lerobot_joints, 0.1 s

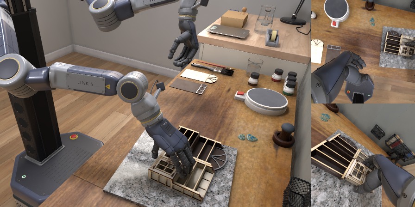R joints 21 63 -60 45 38 -54 21, 719 -210 42, 0 0 -100, 100 -1 0, 81, tips 15 -1 125, 21 94 126, 4 95 125, -12 96 122, -28 96 106. L joints -30 81 64 60 -49 -108 29, 591 77 211, -34 -66 -67, -60 -40 69, 24, tips 15 -27 124, 21 -66 125, 4 -66 126, -12 -67 122, -28 -69 109. Torso joints 518. Camera 891 -687 548, -36 76 -54, 89 46 5
{"right_j1.pos": 21.4, "right_j2.pos": 63.0, "right_j3.pos": -60.2, "right_j4.pos": 44.6, "right_j5.pos": 38.5, "right_j6.pos": -54.1, "right_j7.pos": 20.6, "right_grip.pos": 84, "right_thumb_x.pos": 15.0, "right_thumb_y.pos": -1.0, "right_thumb_z.pos": 124.6, "right_index_x.pos": 21.1, "right_index_y.pos": 94.3, "right_index_z.pos": 125.6, "right_middle_x.pos": 4.0, "right_middle_y.pos": 95.1, "right_middle_z.pos": 125.4, "right_ring_x.pos": -12.5, "right_ring_y.pos": 95.5, "right_ring_z.pos": 121.7, "right_little_x.pos": -28.1, "right_little_y.pos": 96.3, "right_little_z.pos": 106.5, "left_j1.pos": -30.4, "left_j2.pos": 80.6, "left_j3.pos": 63.7, "left_j4.pos": 60.0, "left_j5.pos": -49.3, "left_j6.pos": -108.1, "left_j7.pos": 29.0, "left_grip.pos": 25, "left_thumb_x.pos": 14.7, "left_thumb_y.pos": -27.2, "left_thumb_z.pos": 124.3, "left_index_x.pos": 20.9, "left_index_y.pos": -65.9, "left_index_z.pos": 124.9, "left_middle_x.pos": 4.2, "left_middle_y.pos": -66.1, "left_middle_z.pos": 125.6, "left_ring_x.pos": -12.4, "left_ring_y.pos": -66.7, "left_ring_z.pos": 121.7, "left_little_x.pos": -27.6, "left_little_y.pos": -69.4, "left_little_z.pos": 108.9, "t1.pos": 517.8}

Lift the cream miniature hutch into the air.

{"right_j1.pos": 21.2, "right_j2.pos": 62.7, "right_j3.pos": -60.2, "right_j4.pos": 44.1, "right_j5.pos": 38.3, "right_j6.pos": -53.4, "right_j7.pos": 20.5, "right_grip.pos": 84, "right_thumb_x.pos": 15.1, "right_thumb_y.pos": -0.8, "right_thumb_z.pos": 124.5, "right_index_x.pos": 21.1, "right_index_y.pos": 94.5, "right_index_z.pos": 125.6, "right_middle_x.pos": 4.1, "right_middle_y.pos": 95.3, "right_middle_z.pos": 125.5, "right_ring_x.pos": -12.5, "right_ring_y.pos": 96.1, "right_ring_z.pos": 121.7, "right_little_x.pos": -28.2, "right_little_y.pos": 96.1, "right_little_z.pos": 106.0, "left_j1.pos": -30.4, "left_j2.pos": 80.6, "left_j3.pos": 63.7, "left_j4.pos": 60.0, "left_j5.pos": -49.3, "left_j6.pos": -108.1, "left_j7.pos": 29.0, "left_grip.pos": 25, "left_thumb_x.pos": 14.8, "left_thumb_y.pos": -26.9, "left_thumb_z.pos": 124.3, "left_index_x.pos": 20.9, "left_index_y.pos": -66.1, "left_index_z.pos": 124.9, "left_middle_x.pos": 4.2, "left_middle_y.pos": -66.0, "left_middle_z.pos": 125.7, "left_ring_x.pos": -12.4, "left_ring_y.pos": -66.6, "left_ring_z.pos": 121.7, "left_little_x.pos": -27.6, "left_little_y.pos": -69.8, "left_little_z.pos": 108.9, "t1.pos": 517.8}
